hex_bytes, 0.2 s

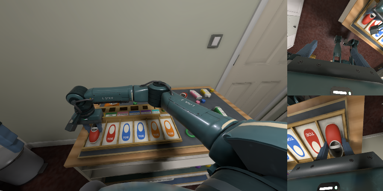R -242 419 288, 0 100 -1, -100 0 -10, 42. L -342 219 83, 0 100 0, 90 0 43, 110. Base. Camera 471, 0 59 81, 100 0 0

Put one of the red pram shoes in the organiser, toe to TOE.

7FE7FF8047FF81C8017FC800800800800800800000800800800
